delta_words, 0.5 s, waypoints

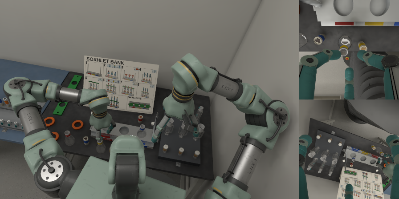R 135 577 409, 0 100 0, -95 0 31, 142, tips 0 -82 147, 71 41 147, -71 41 147. L -135 860 546, 1 100 0, 93 -1 36, 37, tips 0 26 146, 23 -13 146, -23 -13 146. Base. Camera 1008, 8 74 67, 99 -10 0

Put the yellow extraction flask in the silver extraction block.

R right 0 tipaway 0 L left 18 down 26 near 7 tipaway 0 open 1t500500500i500500500m501500500 B500500500
